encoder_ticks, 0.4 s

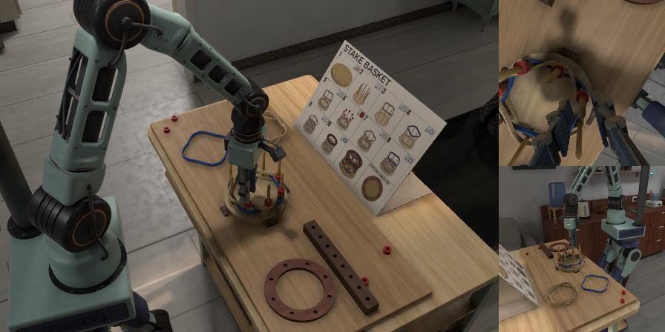R joints -36 22 -16 121 10 38 51, 405 156 957, 0 1 -100, -61 -79 -1, 28. Torso joints 397. Base. Camera 164 -657 1874, 21 68 -70, 96 -29 0
1639,2302,1869,3423,2164,2478,2624,28,397,0,0,2048

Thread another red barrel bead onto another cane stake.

1685,2280,1846,3326,2146,2597,2580,33,397,0,0,2048
